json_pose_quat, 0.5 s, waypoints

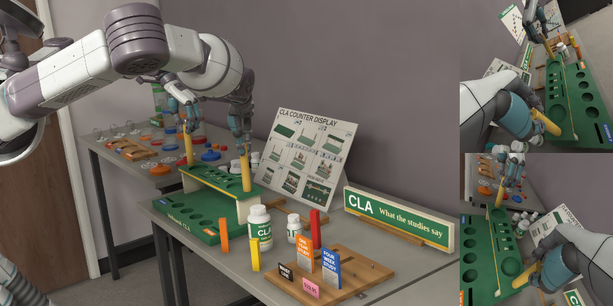R 703 -95 267, 0 0 -100, 45 89 0, 14, tips 22 41 153, 34 75 154, 10 75 154. L 605 262 266, 0 0 -100, -63 78 0, 14, tips 23 -39 153, 34 -73 154, 9 -73 154. Base. Camera 268 -1640 744, 24 93 -29, 96 -28 -10
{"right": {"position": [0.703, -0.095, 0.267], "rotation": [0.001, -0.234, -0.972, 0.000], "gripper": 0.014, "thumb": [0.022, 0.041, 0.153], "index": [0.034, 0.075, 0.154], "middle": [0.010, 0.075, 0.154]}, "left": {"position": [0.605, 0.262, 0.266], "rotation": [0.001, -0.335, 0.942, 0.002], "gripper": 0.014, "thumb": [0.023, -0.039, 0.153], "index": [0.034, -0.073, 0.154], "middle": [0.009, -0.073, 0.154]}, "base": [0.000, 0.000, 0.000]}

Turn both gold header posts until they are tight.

{"right": {"position": [0.701, -0.094, 0.267], "rotation": [0.000, -0.432, -0.902, -0.002], "gripper": 0.000, "thumb": [0.025, 0.069, 0.142], "index": [0.031, 0.063, 0.150], "middle": [0.008, 0.061, 0.148]}, "left": {"position": [0.606, 0.262, 0.266], "rotation": [0.000, -0.128, 0.992, -0.001], "gripper": 0.000, "thumb": [0.023, -0.067, 0.143], "index": [0.032, -0.060, 0.149], "middle": [0.008, -0.061, 0.148]}}
